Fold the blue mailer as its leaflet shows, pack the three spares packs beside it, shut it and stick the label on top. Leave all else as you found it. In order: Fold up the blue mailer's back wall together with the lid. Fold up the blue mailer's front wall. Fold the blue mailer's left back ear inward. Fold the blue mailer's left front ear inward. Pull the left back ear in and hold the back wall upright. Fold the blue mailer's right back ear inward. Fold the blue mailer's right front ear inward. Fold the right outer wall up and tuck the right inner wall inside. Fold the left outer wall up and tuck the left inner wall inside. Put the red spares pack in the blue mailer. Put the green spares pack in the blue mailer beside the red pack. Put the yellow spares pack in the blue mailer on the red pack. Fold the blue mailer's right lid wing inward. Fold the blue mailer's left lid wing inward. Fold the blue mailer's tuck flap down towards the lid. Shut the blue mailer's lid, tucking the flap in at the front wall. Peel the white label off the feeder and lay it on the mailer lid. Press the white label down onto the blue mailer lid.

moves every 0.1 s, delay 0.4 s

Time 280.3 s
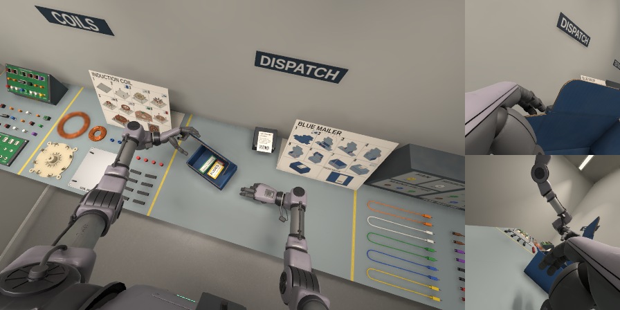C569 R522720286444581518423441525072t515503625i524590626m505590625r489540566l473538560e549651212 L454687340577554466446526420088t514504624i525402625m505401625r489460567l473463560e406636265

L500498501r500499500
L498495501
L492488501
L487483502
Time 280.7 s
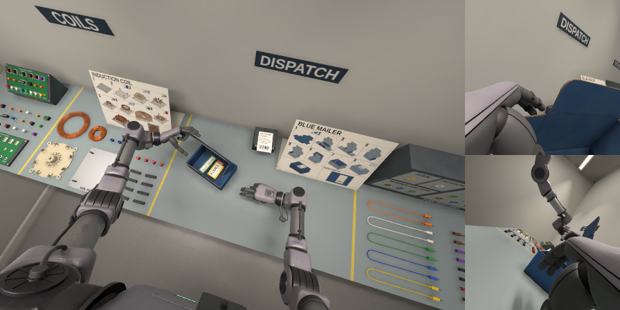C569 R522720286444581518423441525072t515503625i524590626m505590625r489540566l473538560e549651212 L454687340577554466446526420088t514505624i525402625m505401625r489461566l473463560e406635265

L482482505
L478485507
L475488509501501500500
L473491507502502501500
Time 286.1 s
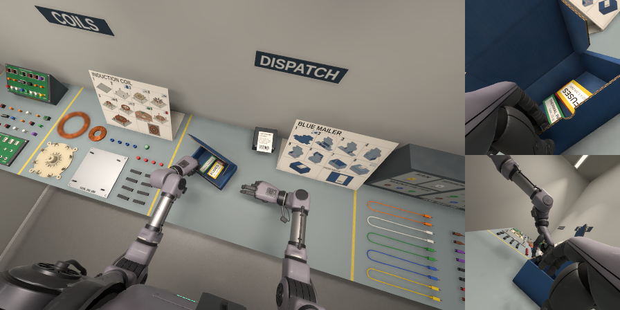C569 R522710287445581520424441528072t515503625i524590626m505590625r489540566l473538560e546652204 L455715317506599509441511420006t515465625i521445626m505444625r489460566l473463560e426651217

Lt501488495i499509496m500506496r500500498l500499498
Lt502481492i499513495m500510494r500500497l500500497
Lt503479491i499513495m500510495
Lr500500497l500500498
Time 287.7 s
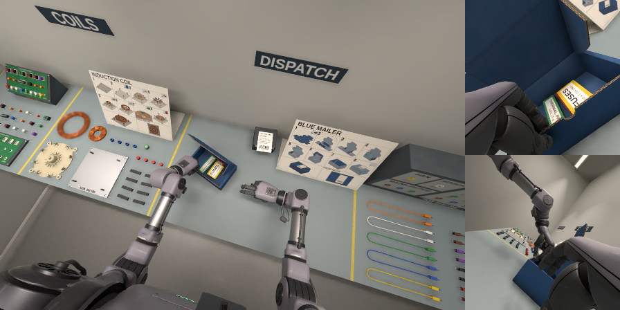C569 R522710288445581521424441528072t515503625i524590626m505590625r489540566l473538560e546652205 L455714317506599509443511419000t515461624i521448626m505448625r488458557l473462552e427651216

L510500482500490500500
L511500482500491500500
L511500483500491500500
L507500489
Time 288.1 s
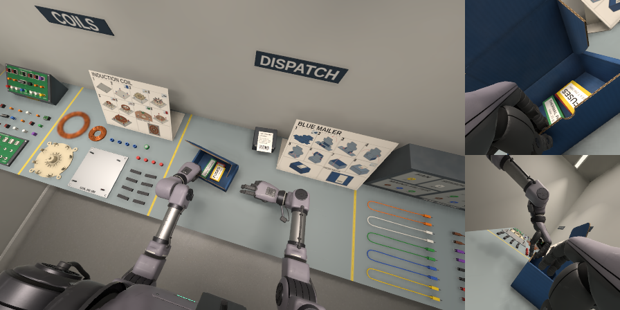C569 R522710287445581520424441528072t515503625i524590626m505590625r489540566l473538560e546652205 L460715308505599510456511411000t515461624i521448626m505448625r488458556l472461551e436650205

L502500496500498500500
hold
hold
R487503516500499500500 Lt502485494i499510496m500506497
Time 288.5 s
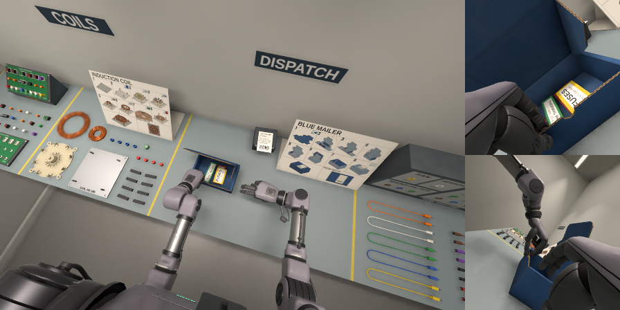C569 R522710287445581520424441528072t515503625i524590626m505590625r489540566l473538560e546652205 L464715302504599510467511406000t515461624i521448626m505448625r488457556l472460551e445647198

R475507530500497500500 Lt501495498i500503499m500502499
R477510527 Lt500501500i500499500m500499500
R489515512
R498520501 Li500499500m500499500
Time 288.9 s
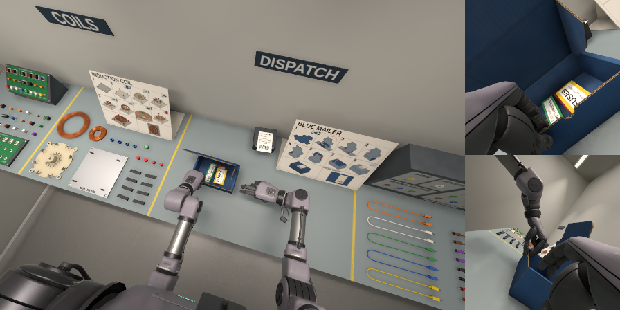C569 R520711289445581520424441528072t515503625i524590626m505590625r489540566l473538560e545651208 L464715301504599510467511406000t515461624i521448626m505448625r488457556l472460551e445647198

R500518501 Lt500500499i500499500m500499500
R500513500 Lt500503500i500497500m500497500
Ri500497500m500494501 L499497500t500507500i501492500m500493500r500501503l500501502
Rm500490501 L496485501t500511500i501488499m500490500r500502506l500502505
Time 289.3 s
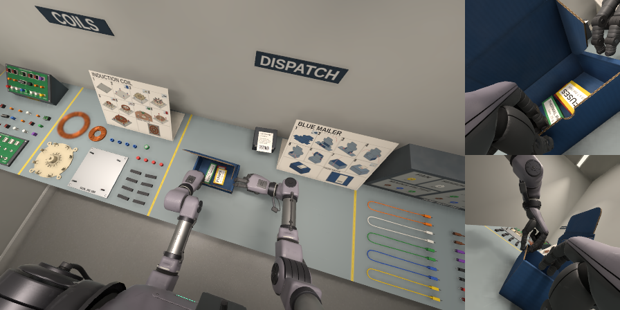C569 R514716297444580519424441526074t515503625i524590626m505593625r489540566l473538560e544649219 L464715302504599510467511406001t515463624i521446626m505447625r488457556l472460551e445647198

Ri499494500m500489501 L492473503t500501500i500497499m500498500r500503507l501502506
Ri499493501m500487501 L485470506499501496500t500501500i500498499m500498500r500502506l500501505
Ri499492501m500486501 L479473510499502492500t500502500i500497500m500496500r500501504l500500503
Ri499491501m500485501 L473477514499504487500t500508500i501492500m500491500r500500503l500500502
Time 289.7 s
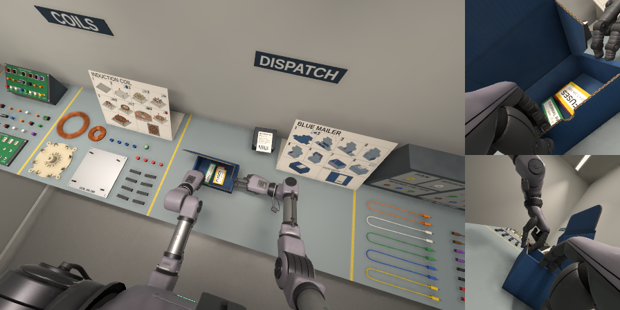C569 R514718297442579520425439525079t515503625i525595625m505598624r489540566l473538560e545648221 L463712302504599510467511406014t515469624i522440626m505441625r488458559l473461553e445647197

Ri499491501m500484501 L469481517498505484500t500511500i501490500m500489500
Ri499491501m500483501 L466483518498506482500t500511500i501489500m500489500
Ri499491501m500482501 L467484518498505481500t500509500i501491500m500491500
Ri499491501m500482500 L468485517498505482500t500505500
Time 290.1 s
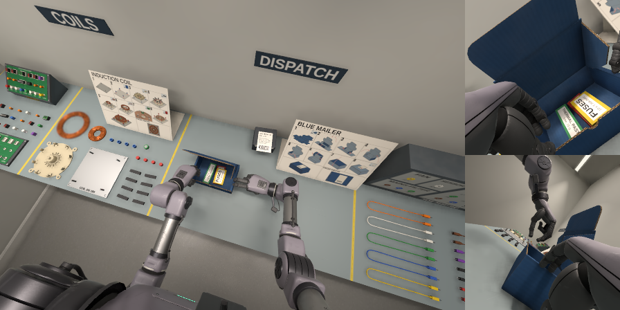C569 R514718297442579520425438525078t515503625i525594625m505597625r489540566l473538560e545648222 L456701306515598509465514407023t515473624i522435625m505435625r489460565l473462558e427647200

Ri499491501m500481500 L469485517498505483500t500502500
Ri499491501m500481500 L472487515498504484500
Ri499491501m500480500 L475489514498503486500
Ri499491501 L477489513498503487500
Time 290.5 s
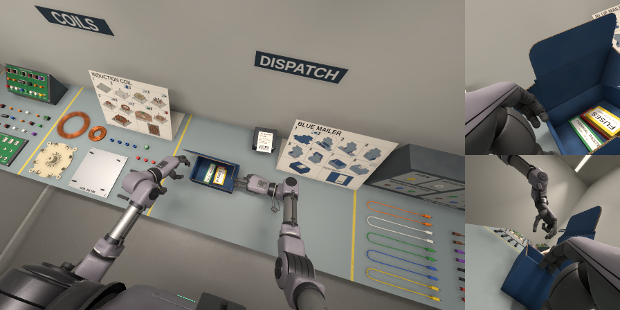C569 R514717297441578520426438525076t515503625i525592625m505595625r489540566l473538560e545648221 L444694313540591504462520410046t515484624i523423625m505423625r489460566l473462559e391636214

Rm500479499 L478489517498504485500
L480489522498505482500
Rm500479499 L488490529499505480500
Rm500478498 L497495532499505481500
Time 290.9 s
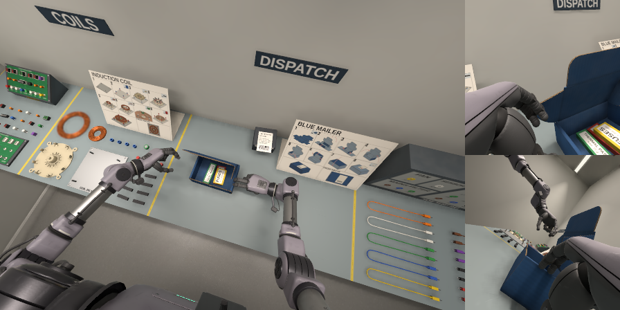C569 R514717297441578520426438524075t515503625i525591626m505594625r489540566l473538560e545648221 L432688320560580498462527412047t515485624i523423625m505423625r489460566l473462559e373621229

Rm500478498 L508502530498505483500
Rm500477498 L515506525498504486500
Ri499492500 L523512514499502492500
L526516502499501497500
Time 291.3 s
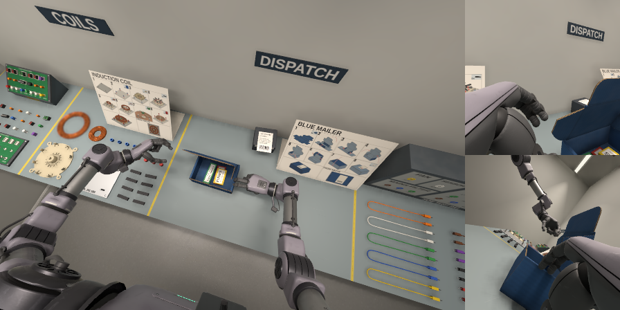C569 R513717297441578520426437524074t515503625i524590626m505594625r489540566l473538560e545648221 L428684330577563493463535414047t515485624i523423625m505423625r489460566l473462559e379625244

Rm500477498 L518512497
Rm500476497 L506504499
hold
R501511498m500476497
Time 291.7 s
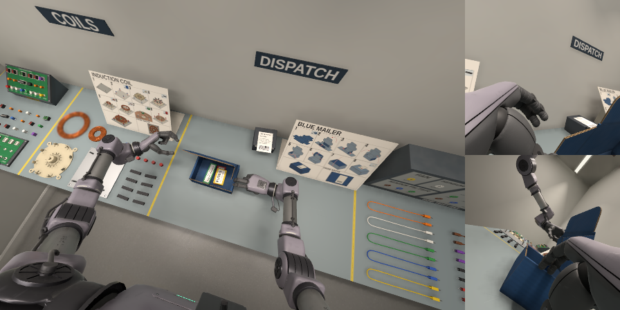C569 R513717297441578520426437524074t515503625i524590625m505593625r489540566l473538560e545648221 L437688337585552488465538414047t515485624i523423625m505423625r489460566l473462559e393633255

Rm500476497
Ri499493500m500475497
Ri499494501
L500501499
hold
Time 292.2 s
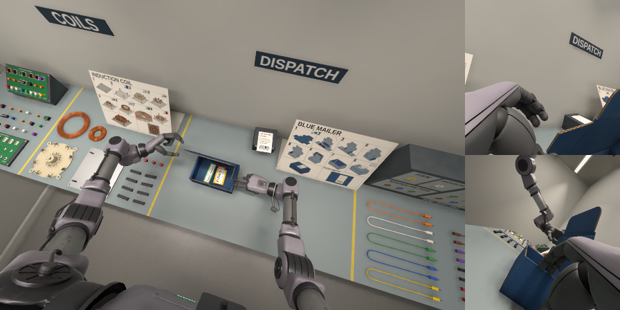C569 R513717297441578520426437524073t515503625i524589625m505592625r489540566l473538560e545648221 L439689337585552488465538414047t515485624i523423625m505423625r489460566l473462559e394634254

Rm500474497
hold
Ri499495500
Rm500473496 L503502499t500496500i500502500m500503500
L512508497500498500500t500494500i500504500m500504500
L520512496500497499500m500504500
Ri500496501 L523514496500497498500t500499500i500500501m500500501
L517511498500498499500t501492499i500503500m500504499r500500499l500500499
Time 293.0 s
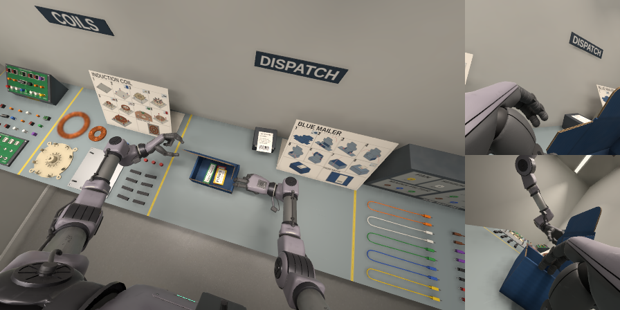C569 R513717297441578520426437524073t515503625i524589625m505592625r489540566l473538560e545648222 L439690336585552488465538414046t515484624i523423625m505423625r489460566l473462559e394634254

Rm500472496 L508506498t500499500i500502500m500502500r500500501l500500501
L502502499t501494499i500504499m500504499r500500499l500501500
Ri500497500 Lt500503501i500501500m500499501r500500501l500500501
Lt500499500i500502500m500502500
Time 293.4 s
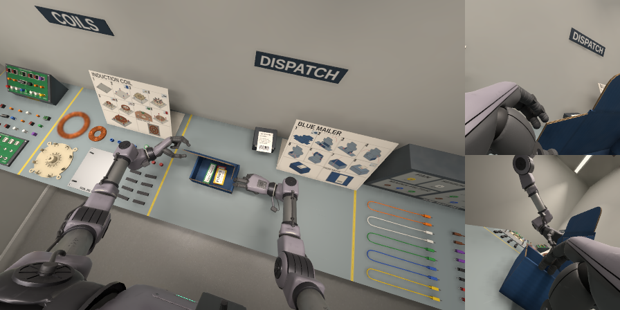C569 R513717297441578520426437524073t515503625i524590626m505592625r489540566l473538560e545648221 L448695335586550491469538413035t515477624i523427625m505428625r489460566l473462559e399638252

Lt500498501i500503501m500504501
Rm500471496 Lt500496500i500504500m500505500
Lt500496500i500505500m500505500
Ri500498501 Lt500495500i499506500m500505500
Lm500505500
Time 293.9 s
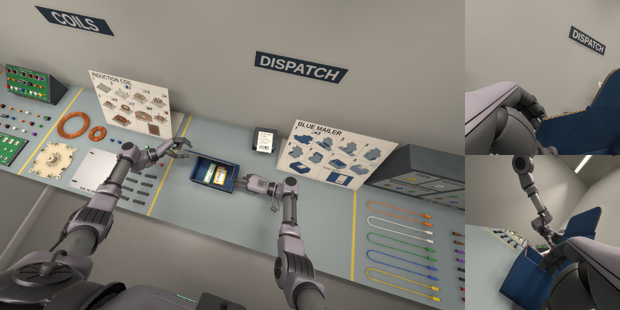C569 R513717297441578520426437524073t515503625i524589625m505592625r489540566l473538560e545648221 L448695335586550491469538413031t515476624i523430625m505430625r489460566l473462560e400638252

Rm500471495 Lt500496500i500505500m500505500
Ri500498500 Lt500496500i499506500m500505500
Rm500470495 Lt500496500i499506500m500505500
Ri500499500 Lt500496500i499506500m500505500
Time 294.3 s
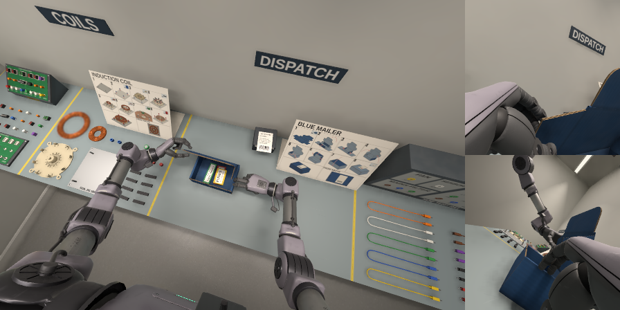C569 R513717297441578520426437524073t515503625i524590626m505592625r489540566l473538560e545648221 L448695335586550491469538413018t515470624i522437626m505438625r489460566l473462560e400638252

Lt500496500i499506500m500505500
Lt500496500i499506500m500505500
Lt500495500m500505500
Lt500495500i500503499
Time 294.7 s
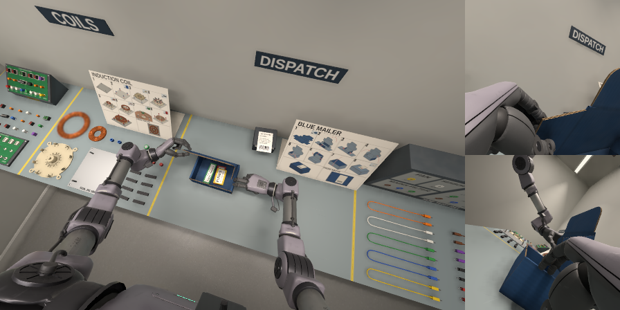C569 R513717297441578520426437524073t515503625i524590626m505592625r489540566l473538560e545648221 L448695335586550491469538413007t515465624i521444626m505444625r489460566l473462560e400638252

Ri500499500 Lt500495498i500504498m500502498r500500499
Ri500500499 Lt501486495i499509497m500506496r500500497l500500498
Ri500501500 Lt502477490i499513495m500510494
Lt503475489i499514494m500511494r500500497l500500497
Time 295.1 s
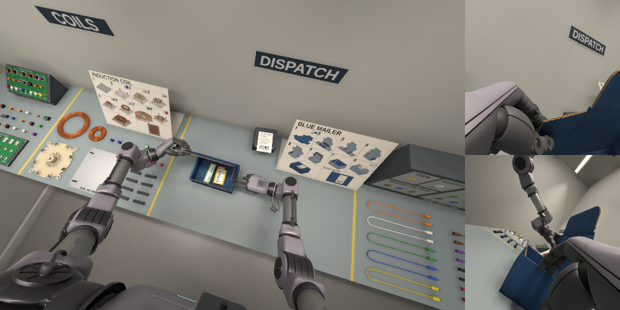C569 R513717297441578520426437524073t515503625i524590626m505592625r489540566l473538560e545648221 L448695335586550491469538413000t515463625i521447626m505447626r489460566l473462560e400638252

Lt503475489i499515494m500512494r500500497
L500500501497498500500r500500497l500500498
L501499504491494501500r500500497l500500498
L501499504487490501500t504475489r500500497l500500498
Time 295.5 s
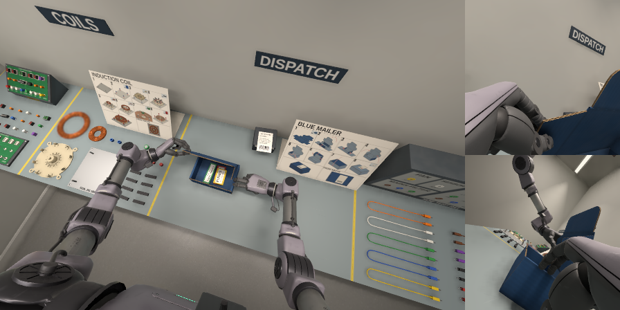C569 R513717297441578521426437524074t515503625i524590625m505592625r489540566l473538560e545648221 L448695335586550491469538413000t515461624i521449626m505448625r489460563l473462558e400638252

L501499503487487501500
L501500502488486500500i499513494r500499497l500499498
L501500500490485500500
L502500498491484500500
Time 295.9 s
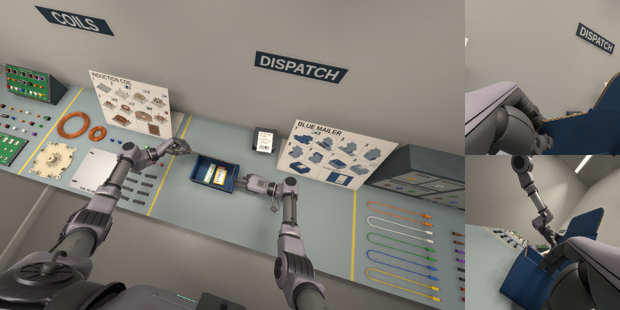C569 R513717297441578521426437524074t515503625i524590625m505592625r489540566l473538560e545648221 L449695336586550493476528407000t515461624i521450626m505448625r489460560l473462555e398638249

L502500496492483500500r500499499l500499498
Ri500501500 L502501495494483500500
L502501494495482499500t506475489i499512495m500514492r500499499
L503501492496481499500
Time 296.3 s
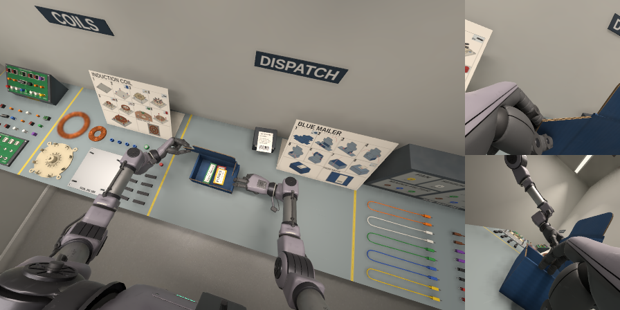C569 R513717297441578521426437524073t515503625i524590625m505592625r489540566l473538560e545648221 L449695337586550506500511401000t514461624i521450625m505447626r488459557l473461553e397640239

L504500491497481499500
L505500490498482500500
L505501489498482500500
L506502488498482499500m500516491r500499500l500499499
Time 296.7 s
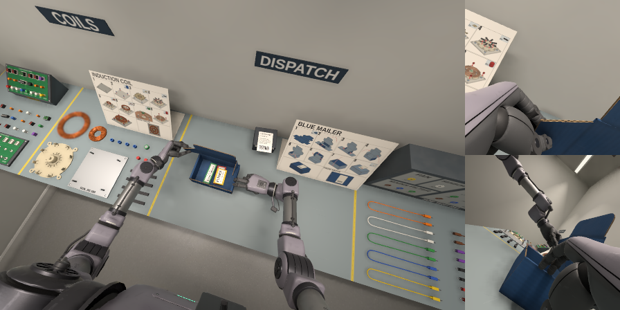C569 R513717297441578521426437524073t515503625i524590625m505592625r489540566l473538560e545648221 L449695336583551522523505403000t513461624i521450625m505446626r488458556l472461551e402643226

L507502488499484499500
L508502490500489500500
Rm500472496 L507503493499494500500
L505503497499497499500
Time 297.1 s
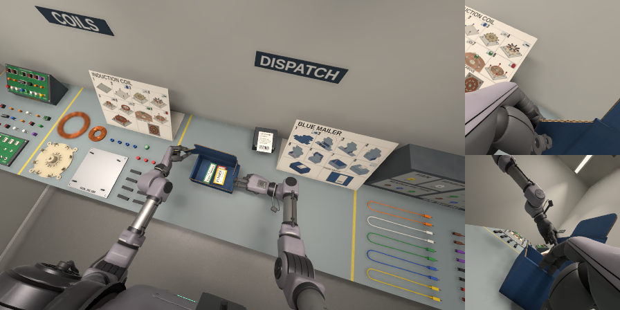C569 R513717297441578521426437524073t515503625i524590625m505591625r489540566l473538560e545648221 L450694332575551541547503412000t513461624i521450625m505446626r488457556l472460551e417648213

hold
Rm500473497
Lt506475489
Rm500474498 L503505498500500501500
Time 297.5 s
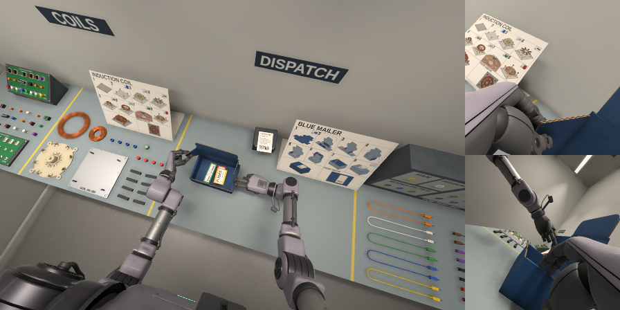C569 R513717297441578521426437524073t515503625i525591625m505590624r489540566l473538560e545648221 L452694330571550549556503417000t514461624i521449626m505447626r488457556l472460551e424649208

Ri500499501 L506507494501502500500
L508509491502503500500
L508509491503504500500
Ri500498500m500474498 L509508491503504499500i499515494m500511494
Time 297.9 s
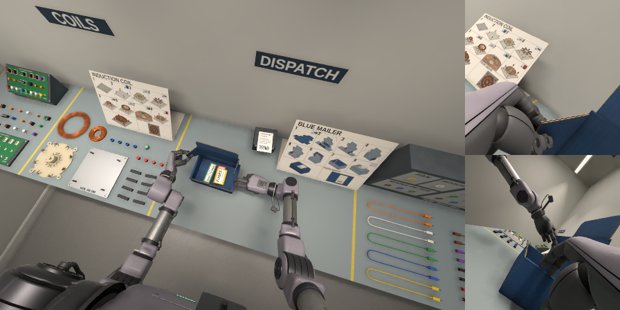C569 R513717297441578521426437524073t515503625i525592625m505590624r489540566l473538560e545648221 L452694329571550550556503417000t515461624i521449626m505448625r488457556l472460551e424649208

L511508492503505499500e501499495
Ri500498500m500475499 L510509491500506500500t502484494i499510496m500508496e494498497
Rm500476500 L505510489493510501500t500498499i500503499m500503499e480496498
Ri500499500m500477500 L501511486489513500500t500501500i500501499m500502499e469494500
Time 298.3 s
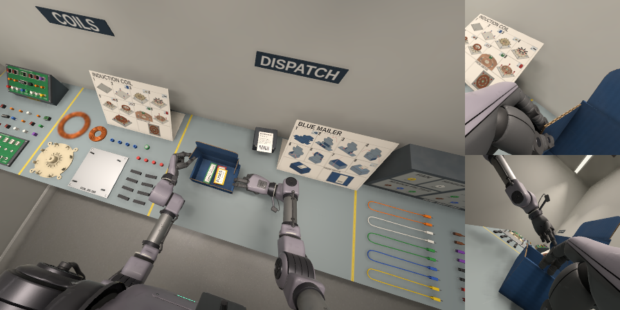C569 R513717297441578521426437524073t515503625i525592626m505590624r489540566l473538560e546648221 L455695327574547549552507415000t517461624i521447626m505448625r488457556l472460551e425649206

L500510489492514498500t500501500m500503498e469493504
Rm500477499 L501506495497514496500e473492507
L502504497498513495500t501496499i499506498m500504497e486499515
Ri500498499m500477499 L504504497498512495500t501496498i500505498m500503497e491499515
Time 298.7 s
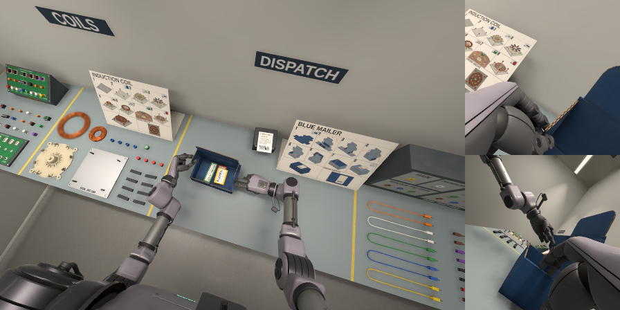C569 R514716297441578521426437524073t515503625i525591626m505590625r489540566l473538560e546648221 L457696322578549539543503410009t516465625i521440628m505443627r488457556l472460551e418647207

L505503497498511495500t500499498i500500498m500497498r500502503l500501503e494500514
L506502499499510495500t500495498i499508496m500497500r500502504e496501514
Ri500499500m500477499 L506502499499509494500t499498498i500505495m500494500r500502506l501502505e499502514
L506501499499507493500t499502500i500503496m500496501r500501506l500502505e502502512
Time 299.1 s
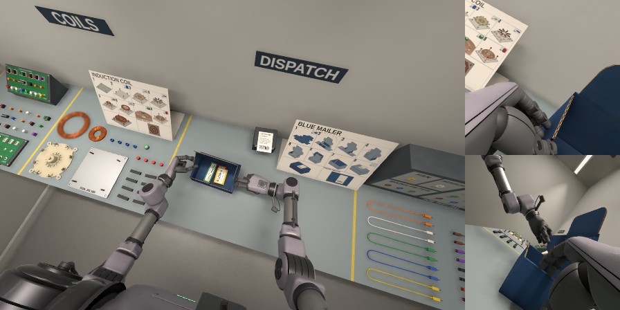C569 R514716297441578521426437524073t515503625i524591626m505590625r489540566l473538560e546648221 L457697320587544523527498404016t516471626i522434628m505445625r488457556l472460551e411646212

L508500499500505493500t499507501i500496498m500493501r500501505e506502509
Ri500500501m500475498 L509500500500502493500i500495500r500501504l500500503e509503505
L512499500500500493500t500508501i501491501m500493500l500500502e512504502
Rm500475498 L513499501499498493500t500504500m500497500e514505500
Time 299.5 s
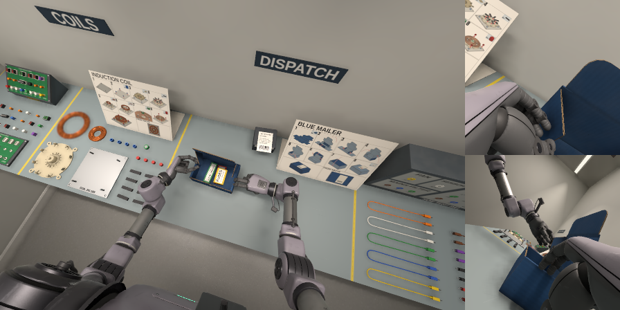C569 R514717297441578521426437524073t515503625i524590625m505592626r489540566l473538560e545648221 L460697319592536511514495401013t516468623i522440623m505439625r489459562l473462556e411647217

Ri500501500m500475497 L515500503500496493500t500506500i501490501m500495500e517505500
Rm500474497 L515500506500494494500t500502500m500498500e520505500
L515500507501493495500t500505500i501491502m500495500e520504499
Rm500474496 L513500507501493495500t500503500m500497500e520504500
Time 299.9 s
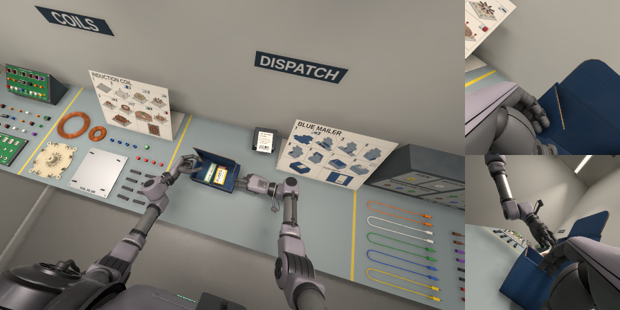C569 R514717297441578521426437524073t515503625i524590626m505592626r489540566l473538560e545648221 L466696319596525512514493401029t515476625i522432623m505432625r489460566l473462559e416648218

Rm500474496 L513501507502494496500t500506500i501492502m500494500e460489511
Re497500501 L511501508503495497500t500503500i500495501m500497500e454490514
Rm500473496e498497503 L510502507503493497500t500505500i501493500m500495500e456488513
Rm500473496e497494503 L510503505503492496500t500507500i501490500m500493500e456486512
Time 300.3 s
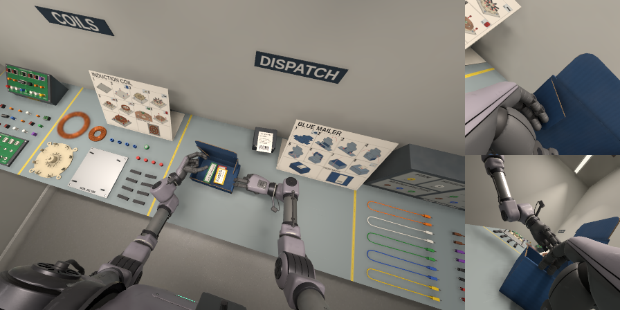C569 R514717297441578521426437524074t515503625i524590626m505592626r489540566l473538560e545648221 L472696322596517521522492403040t515481625i523424625m505427626r489460566l473462559e424650218

Ri500501500 L507503502t500507500i501489499m500493500e451485511
Lt500504500e446486510
Rm500472496 Lt500501500e443487509
Le443487509
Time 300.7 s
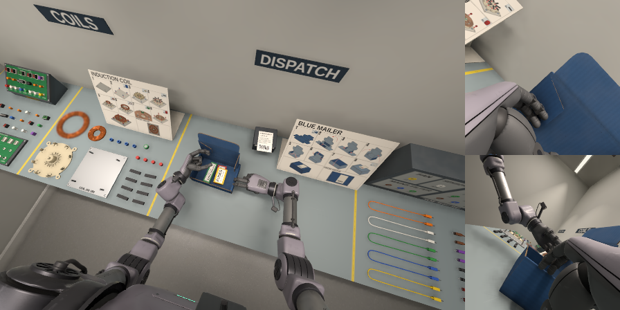C569 R514716293441578521426437524074t515503625i524590625m505592625r489540566l473538560e546648217 L475695321596514524525493403051t515486625i524419625m505422626r489460566l473462559e429651215

Li500498500e444487509
Li500499500e444487509
Rm500472496 Li500500501e444487509
Li500501501
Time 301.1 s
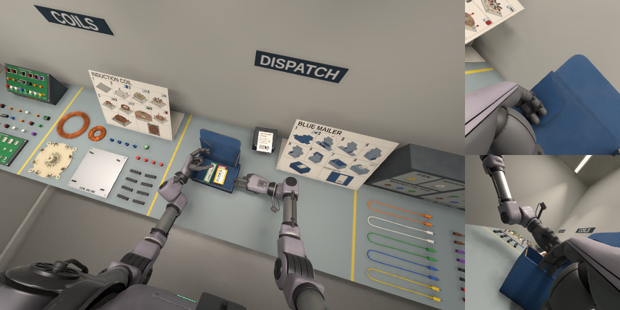C569 R513716297441578521426437524073t515503625i524590625m505592625r489540566l473538560e545648221 L474695325596514525526493404060t515490625i524413625m505417626r489460566l473462559e429651220

hold
Rm500472496 L500501496499501501500i500501500
Ri500501500 L489499488498507504500i500501500
L481500481497512507500
L476502481497515509500i500501500
L474503486498515510500
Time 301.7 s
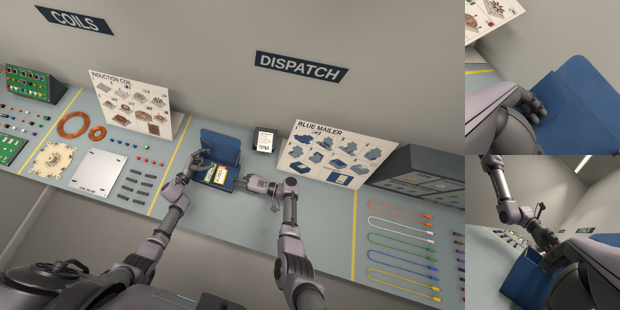C569 R513716297441578521426437524074t515503625i525591625m505592625r489540566l473538560e545648221 L475696325595513528529494404059t515490625i524415626m505417626r489460566l473462559e430651219

L474504490499515511500
L474504493499516511500
L475504498500517510500
L475503502501517510500t500498500i500502500m500502500
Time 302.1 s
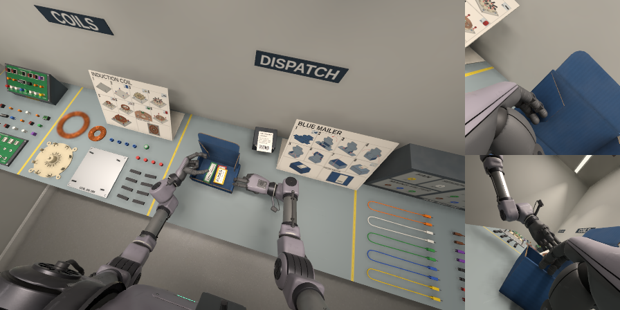C569 R513716297441578521426437524074t515503625i525591625m505592625r489540566l473538560e545648221 L467696318597524510513493401058t515490625i524416626m505417626r489460566l473462559e416648218

L475499507502516511500i500501500
Ri500499500 L476493511502515510500t500492499i500504499m500505499r500500499l500500499
L480485514504513509500t500499500i500502500m500502500r500500501l500500501
L489476513506510507500t500497500i500504500m500505500
